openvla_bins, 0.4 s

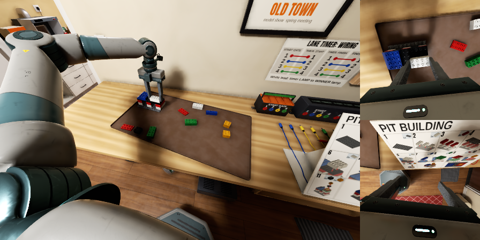R 543 114 232, 0 70 71, 92 28 -27, 128. L -144 -132 708, 0 70 72, 94 24 -24, 62. Base. Head 23 46. Camera 499, 0 -70 -72

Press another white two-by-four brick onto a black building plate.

128 128 128 128 128 128 255 128 133 133 128 128 128 105 128 128 128 128 128
